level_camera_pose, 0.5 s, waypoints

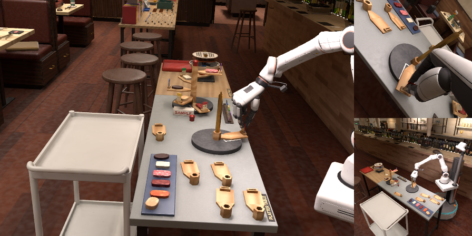R 341 703 1636, 2 99 10, -95 5 -31, 0, tips 22 56 175, 23 75 178, 9 64 89, -14 61 79, -32 59 72. Base. Camera 789, 2 39 92, 100 -5 0
R585676659502599510405505469000t500500500i500500500m500500500r500500500l500500500 B500500500

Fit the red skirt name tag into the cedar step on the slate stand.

R586677661496599486406491467000t502518494i503482493m500499500l501500500
